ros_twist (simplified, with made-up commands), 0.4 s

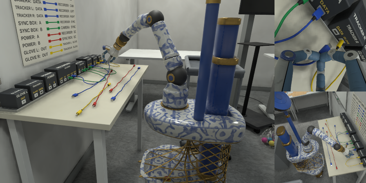R 586 -324 845, 64 -8 -77, 22 -93 28, 1, tips 0 -9 133, 5 3 131, -8 6 133. Base. Camera 74 1070 1156, 18 -92 -35, -98 -19 1

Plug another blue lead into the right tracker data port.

twist: {linear: {x: 0.006, y: 0.000, z: -0.007}, angular: {x: 0.01, y: -0.01, z: 0.14}}
gripper: {position: 0.000}
thumb: {thumb_x: 0.000, thumb_y: 0.000, thumb_z: 0.000}
index: {index_x: 0.004, index_y: 0.003, index_z: 0.005}
middle: {middle_x: -0.006, middle_y: 0.002, middle_z: 0.005}
cmd_vel: {linear: {x: 0.000, y: 0.000}, angular: {z: 0.000}}
